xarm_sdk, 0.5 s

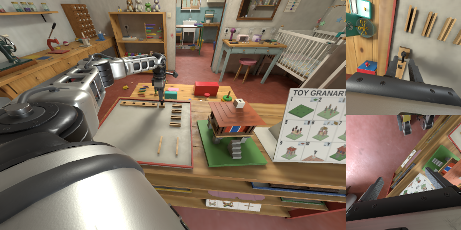R 343 -212 385, 0 0 -100, 0 100 0, 110. L 483 513 82, 0 0 -100, -79 -62 -1, 28. Base. Head 43 43. Camera 100 57 478, 53 50 -68, 69 -73 0
right.set_servo_cartesian([343.2, -211.8, 385.1, 180.0, 0.0, 180.0])
right.set_gripper_position(850)
left.set_servo_cartesian([483.1, 513.0, 82.5, -179.7, 0.0, -52.0])
left.set_gripper_position(215)
base.move(0.0, 0.0, 0.0)
head.move(43.3, 42.9)

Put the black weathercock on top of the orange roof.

left.set_servo_cartesian([482.2, 512.2, 62.0, -179.7, 0.0, -52.4])
base.move(-0.1, -0.1, 0.0)
head.move(43.2, 43.0)
